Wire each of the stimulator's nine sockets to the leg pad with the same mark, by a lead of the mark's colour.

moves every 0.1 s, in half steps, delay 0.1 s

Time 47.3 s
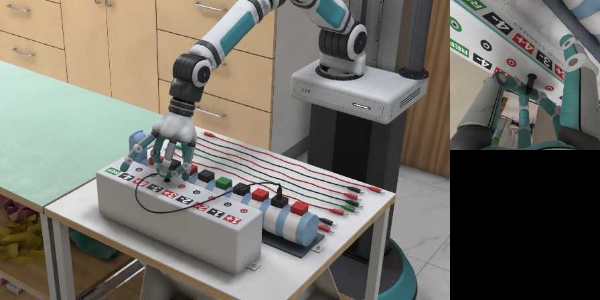C528 R465719628474590465561487422000t500493633i590471645m504505635r494505635l411471645e543629723

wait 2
R503520505t500514489i503499498m490488489r511488489l497499499
R503506505t500517485i504499498m488485485r513485485l496499498
R503496505t500511489i509497495m493491489r509491489l491497495
R503488505t500498496i513496492m500502495r501502495l485496491
R501484504t500490500i513496492m506510499r496509498l483495488
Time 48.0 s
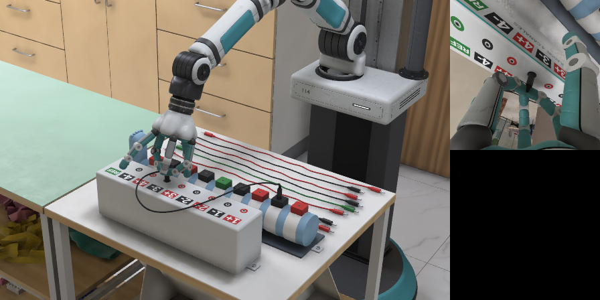C528 R465717628475591466561488422000t500492632i597468641m505505634r494505634l402468641e544628723

R501480504t500488501i512496491m507511499r495510499l486496489
R501480504t500488502i511497491m507510500r495511501l491497492
R501484504t500495501r496508501
R499484503t500499500m501501500r498502500
R499480503t500502500i502499498r500499500
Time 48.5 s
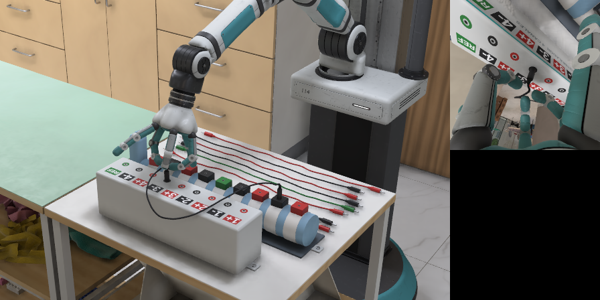C528 R466713628475591466561488422025t500480633i612464630m512517632r488517633l388464629e545626724

R499470503
R501458502t500502500
R501452502
R501448504t500504497i498501502m498497498r502497498l501500501
R499438510498510494500t500501500i501500500m499499500r501499500l499500500
